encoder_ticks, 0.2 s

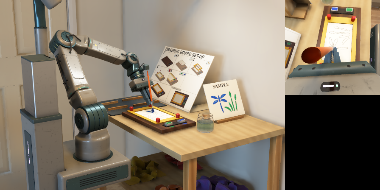R joints -99 43 -85 117 8 60 87, 421 127 70, 15 -57 -81, -97 -25 0, 6. Torso joints 358. Base. Camera -645 -1563 631, 50 83 -25, 85 -52 -1
920,2540,1084,3379,2140,2725,3042,6,358,0,0,2048

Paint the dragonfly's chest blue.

945,2541,1096,3365,2144,2719,3035,0,358,0,0,2048
